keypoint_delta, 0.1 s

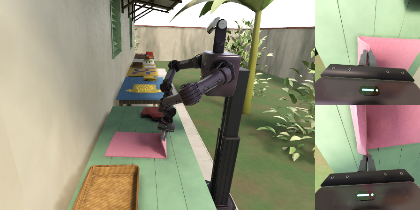R 68 680 1481, -16 99 0, -99 -16 2, 4. L 60 679 1168, -16 99 0, -99 -16 2, 5. Base. Camera 1625, 1 35 94, 100 -3 0

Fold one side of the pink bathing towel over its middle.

R477506501489499500498499500 L477506500490498501498501501 B500500500
